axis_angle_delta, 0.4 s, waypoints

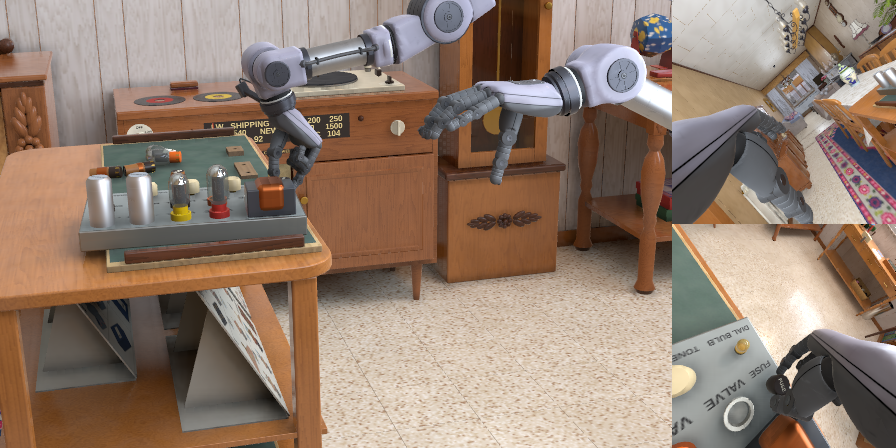R 603 -250 81, 30 17 -94, -90 -29 -33, 16, tips 13 26 125, 22 68 126, 5 45 62, -12 41 56, -28 39 52. L 455 282 250, 59 4 -80, -80 5 -59, 96, tips 15 12 123, 26 -105 124, 5 -106 125, -16 -106 122, -40 -102 103. Base. Camera 902 1504 573, -21 -93 -31, -97 23 -2

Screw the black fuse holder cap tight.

right position: 0.0 0.0 0.0; rotation: 0.49 -0.84 0.22 0.1; gripper: 2.1; thumb: 0.1 -0.4 0.0; index: 0.0 0.3 0.0; middle: 0.0 0.0 0.4; ring: 0.0 0.0 0.3; little: 0.0 -0.1 0.3
left position: 0.0 0.0 0.0; thumb: 0.0 0.0 0.0
base: 0.0 0.0 0.0
